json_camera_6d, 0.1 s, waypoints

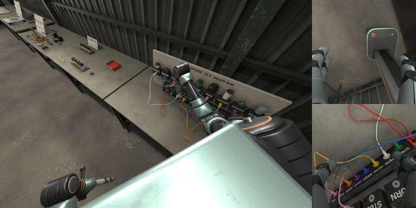R 154 -66 774, 6 50 86, -25 -83 50, 106, tips 0 -62 146, 12 60 147, -12 61 147. L -301 413 524, 1 59 80, 93 -29 20, 126, tips 0 75 145, 12 -74 147, -12 -74 147. Base. Head -26 53. Camera 798, 0 -60 -80
{"right": {"position": [0.154, -0.066, 0.774], "rotation": [-0.967, 0.243, -0.074, -0.246, -0.830, 0.501], "gripper": 0.106, "thumb": [0.000, -0.062, 0.146], "index": [0.012, 0.060, 0.147], "middle": [-0.012, 0.061, 0.147]}, "left": {"position": [-0.301, 0.413, 0.524], "rotation": [-0.356, -0.749, 0.559, 0.934, -0.294, 0.201], "gripper": 0.126, "thumb": [0.000, 0.075, 0.145], "index": [0.012, -0.074, 0.147], "middle": [-0.012, -0.074, 0.147]}, "base": [0.000, 0.000, 0.000], "head": [-0.451, 0.931]}

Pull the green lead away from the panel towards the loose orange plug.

{"right": {"position": [0.198, -0.054, 0.765], "rotation": [-0.995, -0.054, 0.088, 0.093, -0.829, 0.551], "gripper": 0.090, "thumb": [0.000, -0.056, 0.146], "index": [0.012, 0.049, 0.147], "middle": [-0.012, 0.050, 0.147]}, "left": {"position": [-0.301, 0.413, 0.524], "rotation": [-0.358, -0.745, 0.562, 0.933, -0.294, 0.205], "gripper": 0.126, "thumb": [0.000, 0.075, 0.145], "index": [0.012, -0.074, 0.147], "middle": [-0.012, -0.074, 0.147]}, "base": [0.000, 0.000, 0.000], "head": [-0.446, 0.929]}
